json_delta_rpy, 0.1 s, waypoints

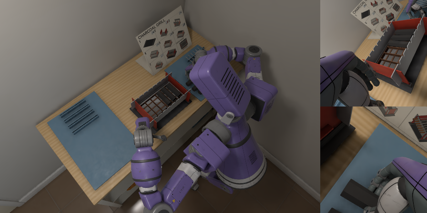R 449 -240 35, -42 1 -91, 91 -1 -42, 27, tips 15 26 124, 23 68 125, 7 69 125, -10 40 60. L 319 292 252, 0 0 -100, -82 57 0, 28, tips 15 -25 125, 23 -68 126, 6 -68 126, -10 -40 66. Base. Camera 18 505 1222, 32 -33 -89, -69 -72 1

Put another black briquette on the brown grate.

{"right": {"position": {"x": 0.0, "y": 0.0, "z": 10.0}, "rotation": {"roll": -0.4, "pitch": 0.3, "yaw": 0.5}, "grip": 0.13, "thumb": {"thumb_x": 0.0, "thumb_y": 6.0, "thumb_z": -1.0}, "index": {"index_x": 0.4, "index_y": -2.1, "index_z": -0.8}, "middle": {"middle_x": -0.1, "middle_y": -2.6, "middle_z": -1.0}, "ring": {"ring_x": 0.0, "ring_y": 1.0, "ring_z": -1.6}}, "left": {"position": {"x": 0.9, "y": -0.6, "z": 0.3}, "rotation": {"roll": -0.2, "pitch": -0.2, "yaw": -0.2}, "thumb": {"thumb_x": 0.1, "thumb_y": 0.5, "thumb_z": 0.0}, "index": {"index_x": 0.0, "index_y": 0.1, "index_z": 0.0}, "middle": {"middle_x": 0.0, "middle_y": 0.6, "middle_z": 0.0}, "ring": {"ring_x": 0.0, "ring_y": 0.0, "ring_z": 0.1}}, "base": {"forward": 0.1, "left": 0.0, "turn_left": 0.0}}
